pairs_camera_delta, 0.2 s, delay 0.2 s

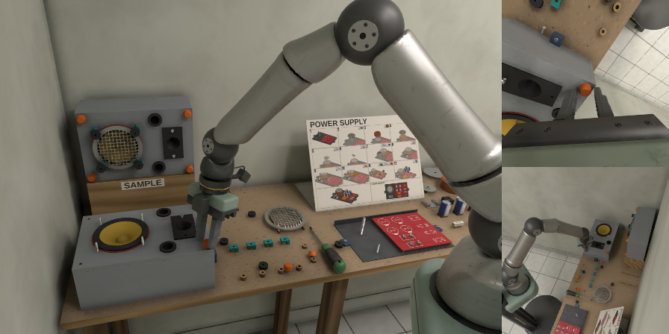R -101 163 846, -17 94 29, 76 31 -57, 29. Base. Camera 670, 4 -89 -45

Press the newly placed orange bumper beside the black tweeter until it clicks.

position x=-3 y=-8 z=-8 | base forward=+0 left=+0 turn_left=+0.0
